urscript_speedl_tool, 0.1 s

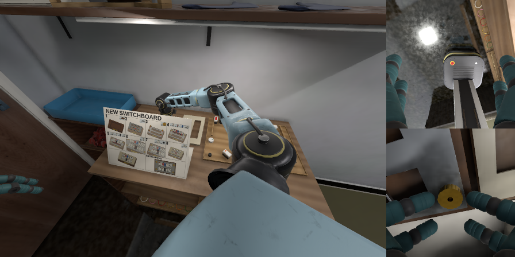R -149 584 525, -4 100 -7, 90 0 -44, 30, tips 18 -23 109, 19 23 109, -19 23 109, -19 -23 109. L -464 355 76, 0 100 0, 58 0 81, 112, tips 19 66 131, 19 -66 131, -19 -66 131, -19 66 131. Base. Head -54 46. Camera 626, 0 72 70, 100 0 0

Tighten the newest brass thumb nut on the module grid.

speedl(in_tool([0.004, 0.040, -0.001, -0.20, 0.00, -2.05]), a=5) # right
rq_move(186) # right
set_thumb([0.000, 0.000, 0.000]) # right
set_index([0.000, 0.000, 0.000]) # right
set_middle([0.000, 0.000, 0.000]) # right
set_ring([0.000, 0.000, 0.000]) # right
speedl(in_tool([0.000, 0.000, 0.000, 0.00, 0.00, 0.00]), a=5) # left
rq_move(0) # left
set_thumb([0.000, 0.000, 0.000]) # left
set_index([0.000, 0.000, 0.000]) # left
set_middle([0.000, 0.000, 0.000]) # left
set_ring([0.000, 0.000, 0.000]) # left
set_base([0.000, 0.000, 0.00])
set_head([0.00, 0.00])
